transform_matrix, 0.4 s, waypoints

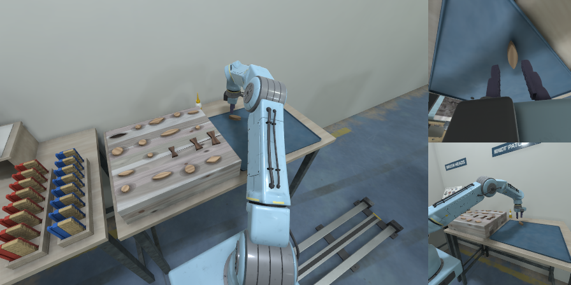R 668 -285 76, 0 0 -100, 75 -66 0, 34. Base. Camera 13 148 629, 63 -32 -71, -45 -89 0
matrix: 0.663 0.748 0.005 0.668 0.748 -0.664 0.004 -0.285 0.006 0.001 -1.000 0.076; gripper: 0.034
base: 0.000 0.000 0.000

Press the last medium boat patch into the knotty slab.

matrix: 0.673 0.740 0.006 0.666 0.740 -0.673 0.000 -0.305 0.004 0.004 -1.000 0.063
